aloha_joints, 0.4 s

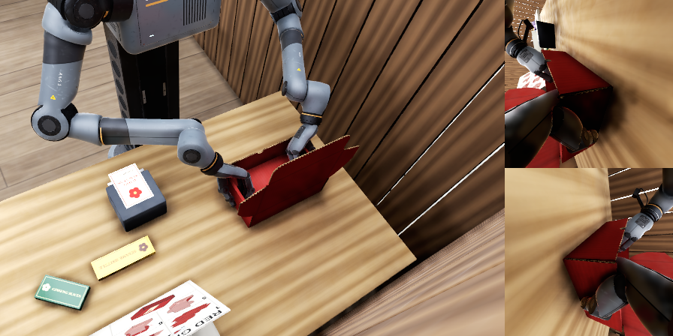R joints 13 34 -50 113 15 -48 -40, 517 -41 23, 65 -14 -74, 6 99 -13, 4, tips 16 36 123, 24 57 123, 6 56 124, -13 55 120. L joints -1 45 -25 117 46 -45 -81, 535 208 27, 73 11 -67, 4 98 21, 11, tips 17 -34 123, 25 -61 125, 6 -63 124, -14 -59 121. Torso joints 657. Base. Camera 891 -428 1055, -36 40 -84, 56 81 14
[-0.025, 0.778, -0.429, 2.040, 0.805, -0.780, -1.411, 0.12, 0.017, -0.034, 0.123, 0.025, -0.061, 0.125, 0.006, -0.063, 0.124, -0.014, -0.059, 0.121, 0.226, 0.599, -0.876, 1.977, 0.264, -0.835, -0.694, 0.04, 0.016, 0.036, 0.123, 0.024, 0.057, 0.123, 0.006, 0.056, 0.124, -0.013, 0.055, 0.120, 0.657, 0.000, 0.000, 0.000]

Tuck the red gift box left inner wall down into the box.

[-0.016, 0.795, -0.425, 1.998, 0.920, -0.734, -1.472, 0.11, 0.018, -0.034, 0.123, 0.025, -0.061, 0.125, 0.006, -0.063, 0.124, -0.014, -0.059, 0.121, 0.218, 0.626, -0.873, 1.974, 0.327, -0.786, -0.716, 0.00, 0.016, 0.036, 0.123, 0.024, 0.057, 0.123, 0.006, 0.056, 0.124, -0.013, 0.054, 0.120, 0.656, 0.000, 0.000, 0.000]
